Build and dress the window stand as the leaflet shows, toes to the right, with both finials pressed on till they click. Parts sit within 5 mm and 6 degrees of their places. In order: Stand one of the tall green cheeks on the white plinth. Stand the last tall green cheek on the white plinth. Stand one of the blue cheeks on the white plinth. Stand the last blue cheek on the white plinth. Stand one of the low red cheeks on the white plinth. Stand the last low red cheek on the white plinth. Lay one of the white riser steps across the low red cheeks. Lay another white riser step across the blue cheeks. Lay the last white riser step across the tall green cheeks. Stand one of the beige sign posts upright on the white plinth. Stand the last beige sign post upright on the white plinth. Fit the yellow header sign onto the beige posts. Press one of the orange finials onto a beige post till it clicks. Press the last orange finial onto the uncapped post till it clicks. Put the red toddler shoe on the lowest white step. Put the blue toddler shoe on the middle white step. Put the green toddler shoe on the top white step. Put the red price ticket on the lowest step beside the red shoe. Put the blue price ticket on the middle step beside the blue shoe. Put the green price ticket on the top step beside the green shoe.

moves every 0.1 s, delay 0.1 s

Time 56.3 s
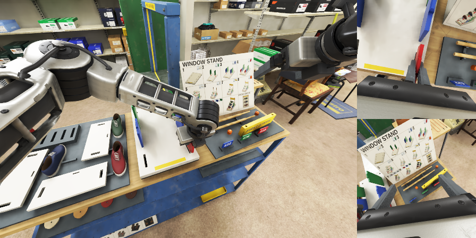C544 R569545338501573568600500499110e623520255 L509607325489594532595500532008e448529308

L499501499
L499502500
L500504500
L500505500
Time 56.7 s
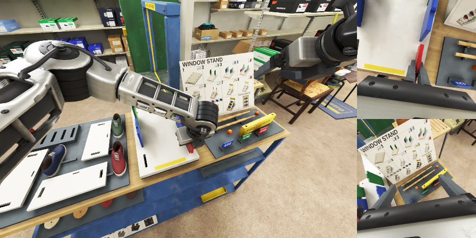C544 R569545338501573568600500499110e623520255 L508609325489594532595500532008e448529308

L500505500
L500505500
L500506499
L500506500
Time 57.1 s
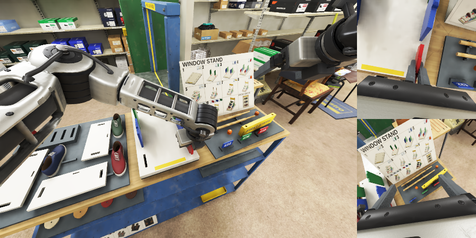C544 R569545338501573568600500499110e623520255 L508611325489594533595500532008e448531308

L499506500
L499506500
L499505500
hold
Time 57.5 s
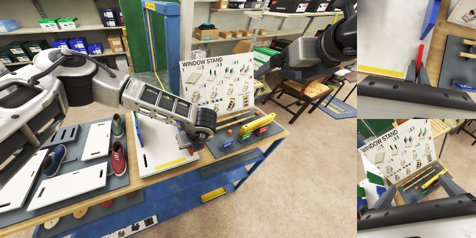C544 R569545338501573568600500499110e623520255 L508613325489594533595500532008e448532308

hold
hold
L499500500500500500513
hold
hold
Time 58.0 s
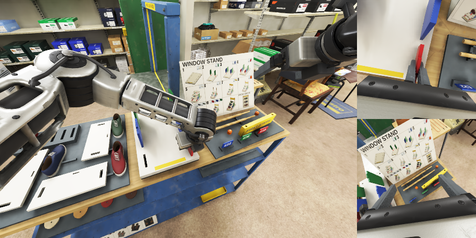C544 R569545338501573568600500499110e623520255 L508613325489594533595500532021e448532308

hold
L501497499
L502490496
L503482493
L503476492
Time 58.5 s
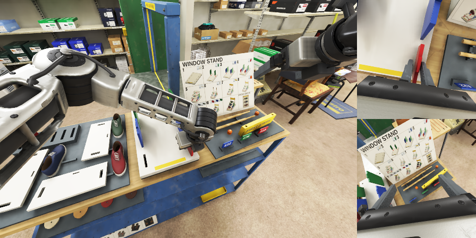C544 R569545338501573568600500499110e623520255 L509610324489594533595500532021e448530308

L498477493
L487485494
L472492496
L455496497e458490497
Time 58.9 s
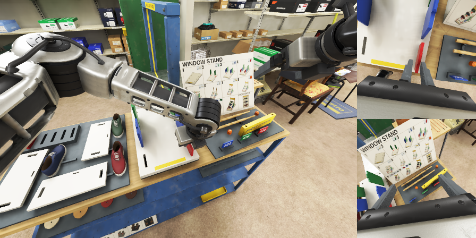C544 R569545338501573568600500499110e623520255 L505602321489594533595500532021e441525307

L443498497500500500504e447487492
L438498497
L436498497
L435498497
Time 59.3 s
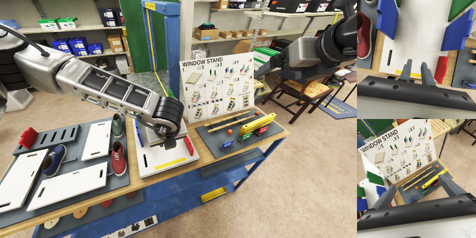C544 R569545338501573568600500499110e623520254 L480601320490594533595499532025e416521302

L435499497e439496466
L436498497499500501500e444497460
L437498498498499500500e446501453
L440498500496499499500e451512449
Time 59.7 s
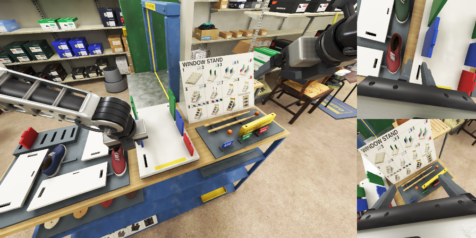C544 R569545338501573568600500499110e623520254 L452600319490594532595500532025e389520284

L442498503495500499500e458519448
L439497505496500500500e466517448
L437497506497500500500e475512451
L436497507497500499500e481515454
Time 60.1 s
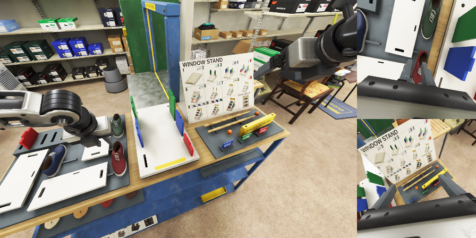C544 R569546338501573568600500499110e623521254 L425600320491596526595500532025e373528261

L436498507497500499500
L435498507498500500500
L436497507498500500500
L436497507498500500500
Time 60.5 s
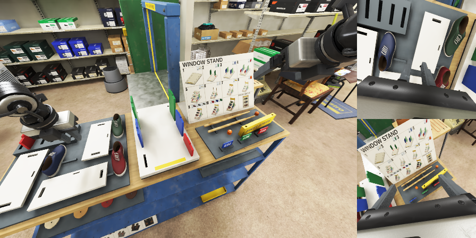C544 R569546338501573568600500499110e623521254 L396598324493597522595499532025e369533247

L436497507498500500500
L436498508498500500500
L437498508498500500500
L439498507498501500500
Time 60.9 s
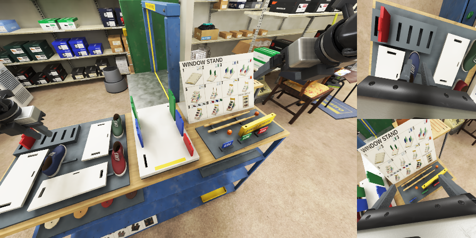C544 R569545338501573568600500499110e623521255 L368597327494598519595499533025e369534246

L444499506
L457501506499500501500
L472503505499500501500e505495518
L486505504
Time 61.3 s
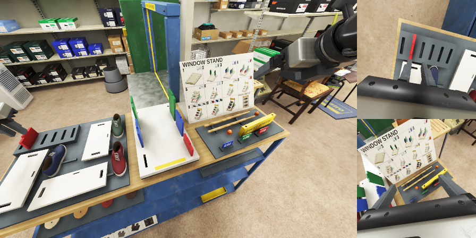C544 R569545338501573568600500499110e623521255 L346597330495599516595499532025e370532253

L495504503
hold
hold
hold
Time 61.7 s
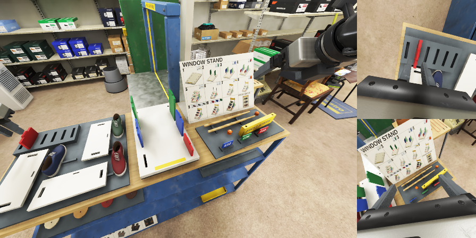C544 R569545338501573568600500499110e623520255 L344599331494598516595500532025e371532255

hold
L500511502
L499523504
L499530506
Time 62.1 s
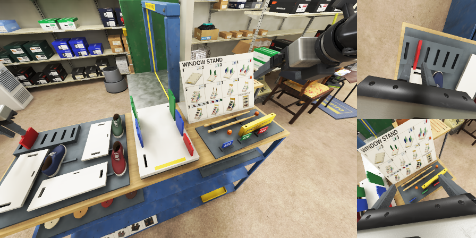C544 R569545338501573568600500499110e623520255 L344604332494598516595500532025e371533257

L499531505
L499523504
L499512502500500500476
L499505501
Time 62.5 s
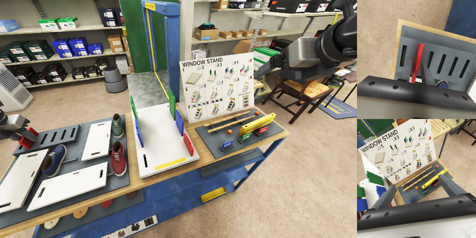C544 R569545338501573568600500499110e623520254 L343614333494599516595500532008e373535262

hold
hold
hold
L500493500
L500484500
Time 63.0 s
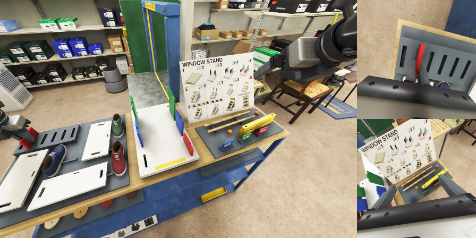C544 R569545338501573568600500499110e623521255 L343613333494599516595500532008e373535261

L501475500
L503472498
L508477497
L516485496
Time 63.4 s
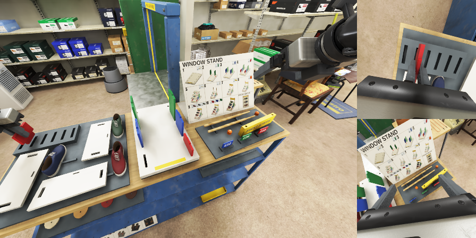C544 R569545338501573568600500499110e623520255 L344603333494598517595500532008e371532257

L531489493
L546489489
L557489487
L562491486
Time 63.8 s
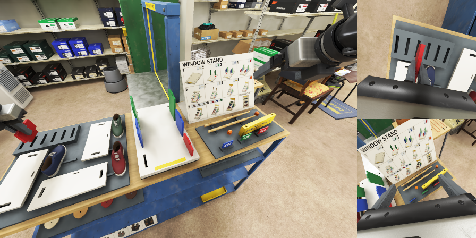C544 R569545338501573568600500499110e623520255 L360598329494598517595501532008e369533248

L563492486
L564493486
L564494486
Re500501500 L564495486e502492512
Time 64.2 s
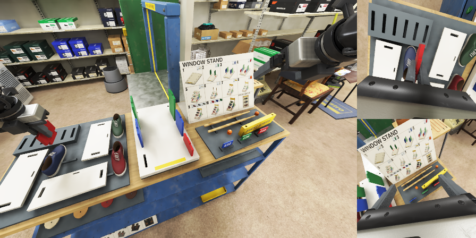C544 R569545338501573568600500499110e623520255 L388594323494598517595501532008e369533246

L565495486e504488519
L565495487e507487527
L565498487e510486534
L565499488e516483542
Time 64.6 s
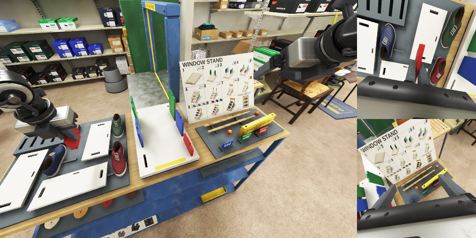C544 R569545338501573568600500499110e623521255 L416591316494598517595501532008e372528257

L565502488e522483548
L565506489e530485553
L564511492500500499500e538489555
L561517495e544495554
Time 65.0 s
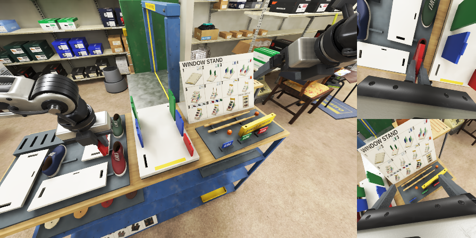C544 R569546338501573568600500499110e623521255 L444593311494598517595501532008e385521279

L553520497
L544521498
L528521499
L513519500
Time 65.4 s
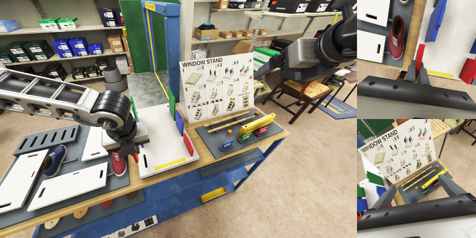C544 R569546338501573568600500499110e623521255 L466602310494598516595501532008e402524295

L504515500
L501511500
L500507500
hold
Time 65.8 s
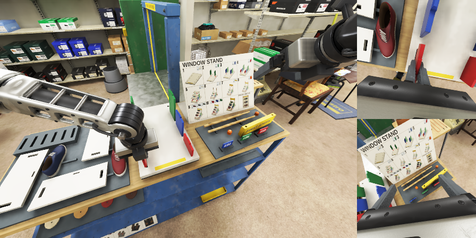C544 R569546338501573568600500499110e623521255 L467608310494598516595500532008e404528297

L500501500
hold
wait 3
L500500500
L500502500
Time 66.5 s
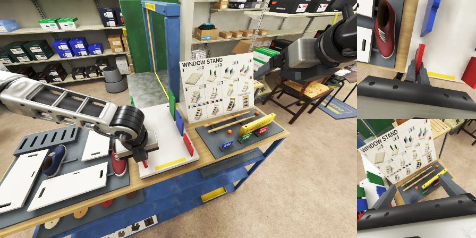C544 R569546338501573568600500499110e623521255 L467609310494598517595500532008e404528297

L500504499
L500506499
L500506500
L499506500e502500501
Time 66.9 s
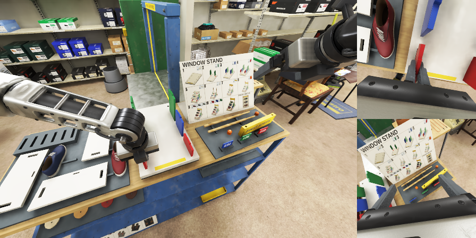C544 R569546338501573568600500499110e623521255 L467611309494598517595500532008e404529297

L500506500
L500505500
L500505500
L500506500
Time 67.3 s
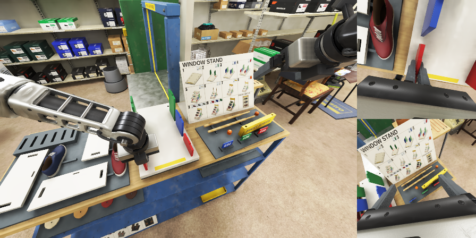C544 R569546338501573568600500499110e623521255 L467613309494598516595500532008e405530298

L500505500
hold
hold
L500501500500500500513
hold
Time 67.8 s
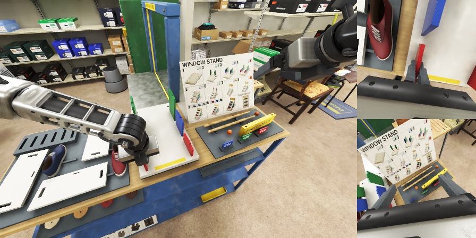C544 R569546338501573568600500499110e623521255 L467614309494598516595500532008e405530298

hold
hold
L500496499500500500540
L501489498500500500540
